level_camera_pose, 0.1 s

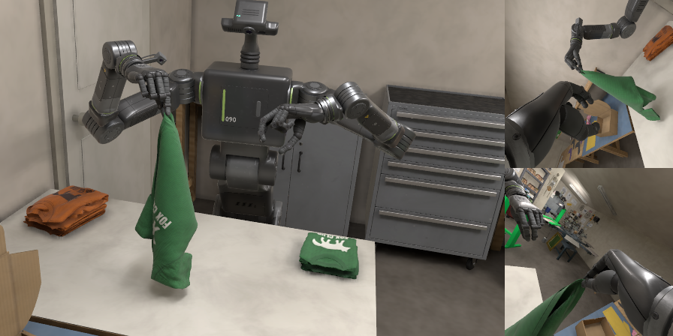R -185 334 1167, 37 82 -44, 53 -57 -63, 0, tips 15 42 126, 17 53 126, 7 45 63, -10 43 56, -22 41 51. L 79 401 1175, -49 78 -40, 87 47 -15, 40, tips 15 -19 124, 24 -74 125, 6 -74 125, -9 -41 66, -21 -39 59. Base. Camera 1590, 3 37 93, 100 -7 0
R454583542537582456553443437000t500500500i500500500m500500500r500500500l500500500 L520600544451578460587547485040t500500500i500500500m500500500r500500500l500500500 B500500500

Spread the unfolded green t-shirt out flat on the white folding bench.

R454583541535582454550442435000t504539480i507464479l501500500 L519602545452577457588542478040l500500499
